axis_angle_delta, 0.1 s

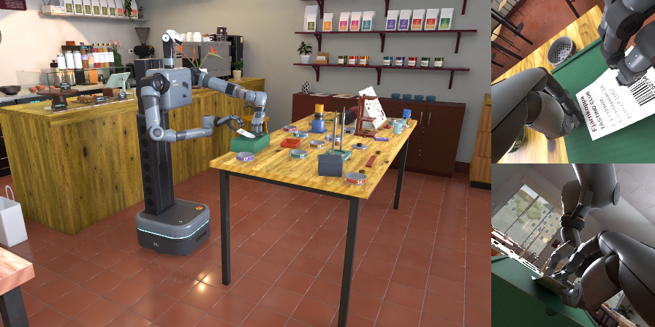R 546 -9 121, 82 -2 -57, 57 -1 82, 30, tips 16 24 124, 26 70 125, 6 70 125, -15 70 121. L 655 -3 88, 3 20 -98, -20 96 19, 0, tips 13 -42 122, 23 -44 122, 6 -49 123, -13 -52 121. Base. Camera 1479 -1944 615, -40 86 -32, 91 42 0

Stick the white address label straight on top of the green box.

right position: 0.4 0.0 -0.3; rotation: -0.20 0.98 -0.03 0.2; thumb: 0.0 0.1 0.0; index: 0.0 -0.1 0.0; middle: 0.0 0.0 0.0; ring: 0.0 0.0 0.0
left position: 0.1 0.2 -1.0; rotation: 0.23 0.97 0.03 0.4; thumb: 0.8 -3.4 -1.8; index: -0.1 1.2 -0.7; middle: 0.0 0.7 -0.4; ring: 0.0 0.0 0.0
base: 0.0 0.0 0.0
